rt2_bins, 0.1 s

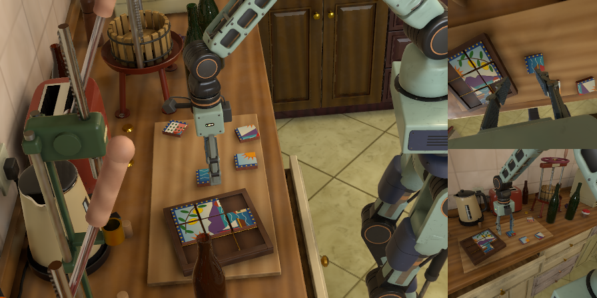R 525 197 85, 0 0 -100, 21 -98 0, 67. Base. Camera 324 1401 1100, 11 -78 -62, -99 -8 -7

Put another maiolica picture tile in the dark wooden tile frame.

0 133 120 124 128 128 125 132 128 128 128
